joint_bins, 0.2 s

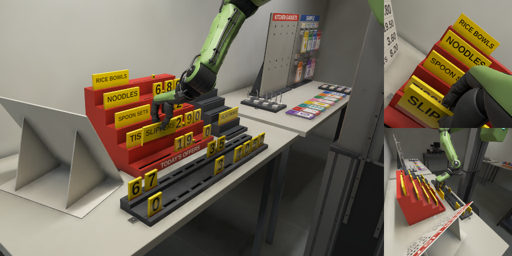R joints -51 61 100 -68 130, 169 -585 162, -1 -18 -98, 5 -98 18, 3, tips 15 38 124, 23 56 125, 6 56 125, -10 43 56. Torso joints 913. Base. Camera 821 100 526, -71 -60 -36, -66 74 7

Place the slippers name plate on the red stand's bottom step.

129 126 127 129 126 0 128 128 128 128 128 128 128 128 128 128 128 128 112 128 128 128
